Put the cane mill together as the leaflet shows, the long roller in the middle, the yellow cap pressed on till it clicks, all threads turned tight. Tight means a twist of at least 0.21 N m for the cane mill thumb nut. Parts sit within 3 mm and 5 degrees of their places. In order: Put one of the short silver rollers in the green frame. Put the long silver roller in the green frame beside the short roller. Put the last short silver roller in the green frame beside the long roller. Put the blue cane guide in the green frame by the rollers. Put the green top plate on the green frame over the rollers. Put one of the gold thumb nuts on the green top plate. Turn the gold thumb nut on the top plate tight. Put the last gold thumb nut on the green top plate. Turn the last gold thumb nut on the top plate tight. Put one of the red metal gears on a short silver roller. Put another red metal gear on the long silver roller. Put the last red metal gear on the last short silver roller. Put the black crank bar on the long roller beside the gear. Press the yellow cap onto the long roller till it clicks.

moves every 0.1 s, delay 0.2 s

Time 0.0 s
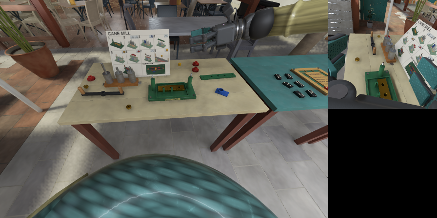C551 R526546372406529518522513597112e645495266 E516551

hold
R499498500
R499493500e500493500
R500485500e500485500
R500479500e500479499
R499474500e499476498
R499475500e499477499
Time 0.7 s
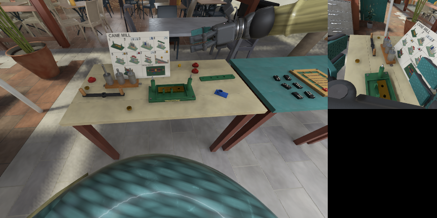C551 R526546372406529518522513597112e644494265 E516551

R499478500e500478500
R500479500e500478500
R500479500e500479500
R499480500e500480500
R499480500e500480500
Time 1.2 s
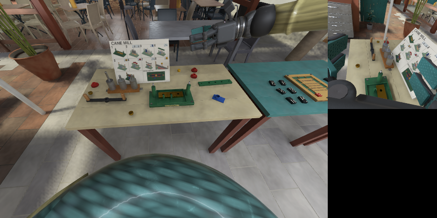C551 R526545372406529518522513597112e644494265 E516551

R500479500e500480500
R500480500e501481500
R500482500e501481501
R499487500e502483503
R499494500
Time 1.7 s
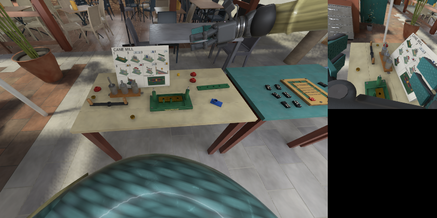C551 R526545372406529518522513597112e644494265 E516551

hold
hold
hold
hold
hold
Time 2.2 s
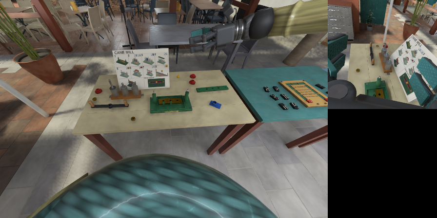C551 R526547372406529518522513597112e644495266 E516551

B499500506
B498500519
B497500535
R497500501 B495500549
R497500501 B494500560
